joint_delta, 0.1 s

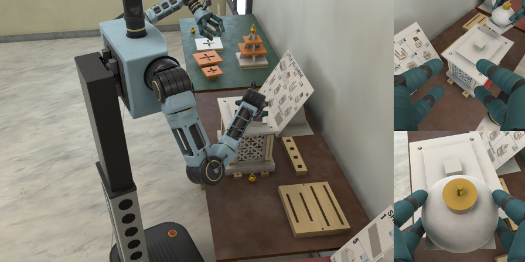R joints 2 31 -17 124 53 -69 65, 448 -91 314, 39 62 -68, 85 -53 0, 71, tips 19 -43 131, 19 45 131, -19 47 131, -19 -46 131. L joints 23 62 -4 93 112 -83 31, 502 310 467, 28 -77 -58, -94 -34 0, 37, tips 19 27 131, 19 -27 131, -19 -27 131, -19 27 131. Torso joints 902. Base. Camera -261 -1148 1198, 32 72 -62, 90 -43 -3

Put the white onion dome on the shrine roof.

R635418403387493477468485t499524497i500461492m500459493r500539493 L497501502501502500499501i500500500m500500500r500501500 B500500500
